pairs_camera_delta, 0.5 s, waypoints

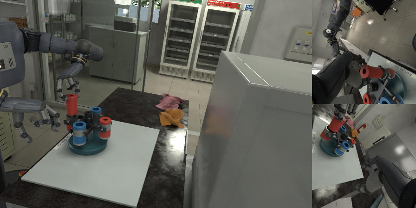R -343 85 622, 21 90 37, 73 -40 55, 57, tips 15 11 124, 23 82 125, 6 82 125, -10 40 66, -22 39 59. L -356 -34 870, 15 97 17, 54 -23 81, 40, tips 15 -19 124, 24 -74 125, 6 -74 125, -10 -43 56, -22 -42 51. Camera 599, 13 -91 -40

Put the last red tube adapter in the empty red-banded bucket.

R: position x=+0 y=+0 z=+0 grip=+1 thumb thumb_x=+0 thumb_y=+0 thumb_z=+0 index index_x=+0 index_y=+0 index_z=+0 middle middle_x=+0 middle_y=+0 middle_z=+0 ring ring_x=+0 ring_y=+0 ring_z=+0 little little_x=+0 little_y=+0 little_z=+0 | L: position x=-3 y=+23 z=+11 rotation rx=+1.2 ry=-0.5 rz=+2.3 grip=-15 thumb thumb_x=+4 thumb_y=-42 thumb_z=-17 index index_x=-3 index_y=+23 index_z=-6 middle middle_x=-1 middle_y=+22 middle_z=-8 ring ring_x=+0 ring_y=+1 ring_z=+0 little little_x=+0 little_y=+0 little_z=+0
